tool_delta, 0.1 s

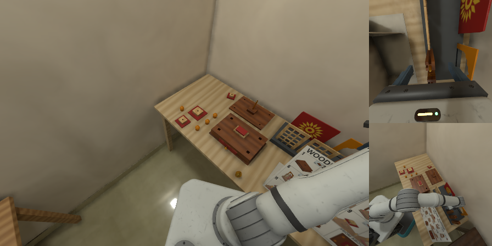R 763 595 259, 0 100 1, 74 0 67, 92. Base. Camera 819, 0 81 59, 100 0 0

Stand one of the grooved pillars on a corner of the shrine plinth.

R500500524500500500500
